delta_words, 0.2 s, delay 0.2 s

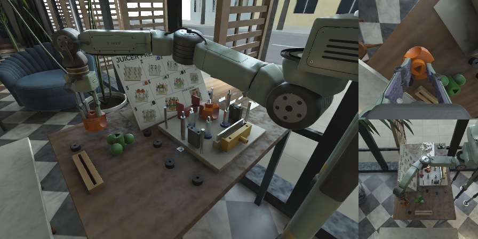R -333 329 571, 0 100 0, 100 0 -4, 34. Base. Camera 422, -1 54 84, 100 1 0

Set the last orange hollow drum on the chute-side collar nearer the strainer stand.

R right 57 up 49 near 11 cw 6 close 10
